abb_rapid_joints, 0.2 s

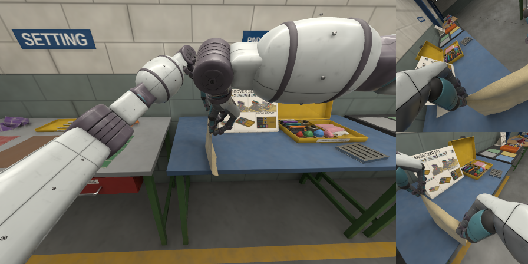R joints 147 36 -95 118 78 -100 157, 703 -56 1074, 32 34 -88, 38 -90 -20, 0, tips 15 54 152, 29 55 152, 5 67 156. L joints 121 9 -52 49 88 -88 -46, 928 -58 1079, 4 0 -100, -11 99 0, 0, tips 20 -51 154, 31 -63 155, 6 -64 155. Torso joints 324. Base. Camera 258 0 1301, 88 0 -48, 0 -100 0
T_ROB_R: MoveAbsJ [146.6,36.0,-95.0,118.4,77.9,-100.3,156.6], vmax, fine, tool0;
T_ROB_R: g_MoveTo 0.0;
T_ROB_R: Set_thumb [14.8,53.7,152.3];
T_ROB_R: Set_index [29.1,54.7,152.0];
T_ROB_R: Set_middle [5.0,66.9,156.0];
T_ROB_L: MoveAbsJ [121.4,8.5,-52.4,49.0,88.0,-88.1,-45.9], vmax, fine, tool0;
T_ROB_L: g_MoveTo 0.0;
T_ROB_L: Set_thumb [20.3,-50.8,153.7];
T_ROB_L: Set_index [31.1,-63.0,155.1];
T_ROB_L: Set_middle [5.7,-63.7,155.3];
Set_torso [324.2];
Set_base [0.0,0.0,0.0];

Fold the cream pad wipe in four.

T_ROB_R: MoveAbsJ [145.9,34.1,-96.0,118.2,77.2,-99.6,158.6], vmax, fine, tool0;
T_ROB_R: Set_thumb [22.7,64.7,148.5];
T_ROB_R: Set_index [28.8,51.8,150.6];
T_ROB_R: Set_middle [6.3,60.0,152.0];
T_ROB_L: MoveAbsJ [119.9,10.3,-52.1,50.9,88.0,-88.1,-46.3], vmax, fine, tool0;
T_ROB_L: Set_thumb [22.7,-65.3,149.4];
T_ROB_L: Set_index [29.6,-52.3,151.1];
T_ROB_L: Set_middle [6.3,-58.6,152.4];
Set_base [0.0,-0.1,0.0];
